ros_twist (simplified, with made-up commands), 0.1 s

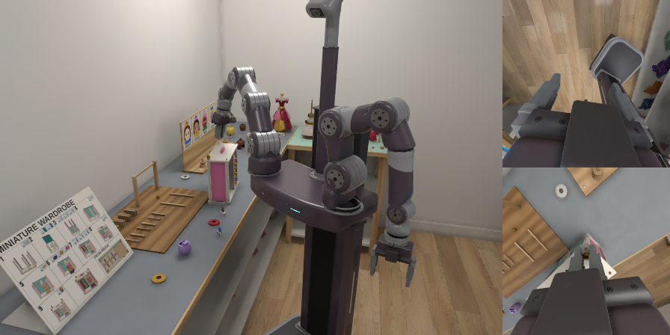R -87 -697 267, 4 -26 -96, -99 -14 0, 14. L 43 374 107, 0 0 -100, 33 -94 1, 94. Base. Camera 989 863 867, -59 -71 -38, -77 64 -1

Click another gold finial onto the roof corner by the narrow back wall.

right_twist: {linear: {x: 0.014, y: -0.008, z: -0.030}, angular: {x: 0.00, y: 0.00, z: 0.00}}
right_gripper: {position: 0.000}
left_twist: {linear: {x: 0.000, y: 0.000, z: 0.000}, angular: {x: 0.00, y: 0.00, z: 0.00}}
left_gripper: {position: 0.094}
cmd_vel: {linear: {x: 0.000, y: 0.000}, angular: {z: 0.00}}
